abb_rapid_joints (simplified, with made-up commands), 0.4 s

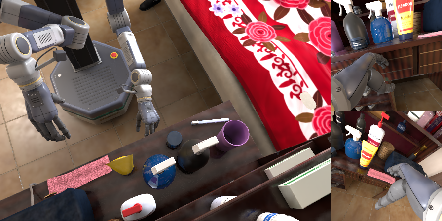R joints -55 68 49 106 -52 -98 -13, 517 -99 351, 8 13 -99, 98 -18 6, 96, tips 15 -12 123, 21 106 124, 4 106 125, -13 107 122, -28 104 102. L joints 12 6 -16 80 39 -19 -10, 592 113 66, 49 -45 -75, -87 -17 -47, 59, tips 14 -10 124, 24 -84 125, 6 -82 125, -9 -40 66, -21 -39 60. Torso joints 444. Camera 842 53 1079, -28 18 -94, 42 90 5
T_ROB_R: MoveAbsJ [-55.0,68.5,48.8,105.6,-52.1,-97.6,-13.0], v10, fine, tool0;
T_ROB_R: g_MoveTo 96.0;
T_ROB_R: Set_thumb [14.9,-12.0,123.1];
T_ROB_R: Set_index [21.1,105.6,124.2];
T_ROB_R: Set_middle [3.9,106.3,125.3];
T_ROB_R: Set_ring [-12.6,106.7,121.6];
T_ROB_R: Set_little [-28.2,104.3,102.2];
T_ROB_L: MoveAbsJ [12.3,6.4,-16.2,80.4,39.4,-18.8,-10.3], v10, fine, tool0;
T_ROB_L: g_MoveTo 58.5;
T_ROB_L: Set_thumb [14.5,-9.8,124.1];
T_ROB_L: Set_index [23.9,-84.5,125.2];
T_ROB_L: Set_middle [6.3,-82.1,125.5];
T_ROB_L: Set_ring [-9.5,-40.2,65.7];
T_ROB_L: Set_little [-21.5,-39.4,59.5];
Set_torso [444.1];

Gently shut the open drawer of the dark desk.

T_ROB_R: MoveAbsJ [-55.0,68.5,48.7,105.7,-52.2,-97.6,-13.0], v10, fine, tool0;
T_ROB_L: MoveAbsJ [12.8,2.6,-15.5,85.3,37.8,-20.4,-10.2], v50, fine, tool0;
T_ROB_L: g_MoveTo 94.4;
T_ROB_L: Set_thumb [15.1,6.1,123.6];
T_ROB_L: Set_index [23.9,-99.8,124.7];
T_ROB_L: Set_middle [5.3,-118.5,120.6];
T_ROB_L: Set_ring [-9.5,-40.2,65.8];
T_ROB_L: Set_little [-21.4,-39.4,59.6];
